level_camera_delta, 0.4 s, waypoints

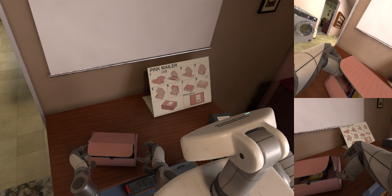R 28 867 564, -62 64 45, 39 -25 89, 31, tips 13 17 134, 16 82 136, 7 47 76, -11 44 71. L -222 892 592, 32 42 85, 91 11 -40, 0, tips 17 -41 134, 18 -58 136, 7 -48 70, -11 -46 62. Base. Camera 1745, 4 68 73, 100 -6 0

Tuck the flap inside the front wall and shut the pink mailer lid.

R493440505495479472514t498490500i500509500m500500505r500500500 L499502501499500500500t500492498i501508497r500500500 B500500500
